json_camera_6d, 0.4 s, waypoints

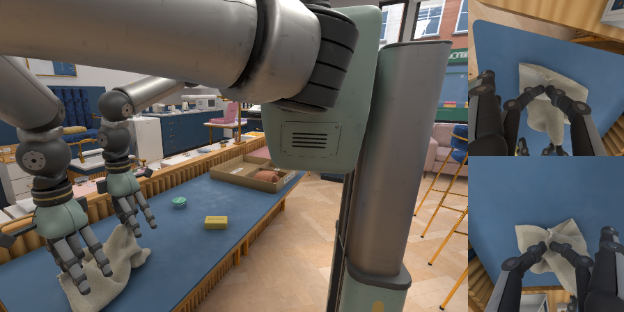R -303 178 632, -1 96 27, 84 15 -52, 2, tips 0 -6 145, 23 90 139, 0 13 146, -23 89 139. L -338 224 463, -1 97 26, -91 -11 40, 0, tips 0 8 146, 23 -86 142, 0 -9 148, -23 -85 142. Base. Camera 437, 0 -96 -27
{"right": {"position": [-0.303, 0.178, 0.632], "rotation": [0.538, -0.220, 0.813, 0.843, 0.152, -0.517], "gripper": 0.002, "thumb": [0.000, -0.006, 0.145], "index": [0.023, 0.090, 0.139], "middle": [0.000, 0.013, 0.146], "ring": [-0.023, 0.089, 0.139]}, "left": {"position": [-0.338, 0.224, 0.463], "rotation": [-0.414, 0.230, -0.881, -0.910, -0.111, 0.399], "gripper": 0.000, "thumb": [0.000, 0.008, 0.146], "index": [0.023, -0.086, 0.142], "middle": [0.000, -0.009, 0.148], "ring": [-0.023, -0.085, 0.142]}, "base": [0.000, 0.000, 0.000]}

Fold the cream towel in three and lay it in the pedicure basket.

{"right": {"position": [-0.302, 0.171, 0.630], "rotation": [0.538, -0.222, 0.813, 0.843, 0.149, -0.517], "gripper": 0.000, "thumb": [0.000, 0.008, 0.138], "index": [0.023, 0.085, 0.142], "middle": [0.000, -0.008, 0.136], "ring": [-0.023, 0.083, 0.143]}, "left": {"position": [-0.338, 0.217, 0.460], "rotation": [-0.414, 0.230, -0.881, -0.910, -0.108, 0.400], "gripper": 0.000, "thumb": [0.000, -0.010, 0.137], "index": [0.023, -0.084, 0.143], "middle": [0.000, 0.017, 0.134], "ring": [-0.023, -0.081, 0.144]}, "base": [0.000, 0.000, 0.001]}
